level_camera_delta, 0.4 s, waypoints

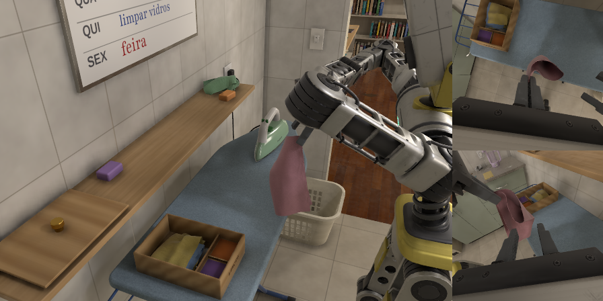R 217 503 1006, -61 46 -65, -73 0 68, 36. L 195 482 885, -46 89 -4, 31 20 93, 2. Base. Camera 1653, -1 50 87, 100 2 0

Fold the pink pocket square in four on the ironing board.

R497499494500501500500 L500500499500493500501
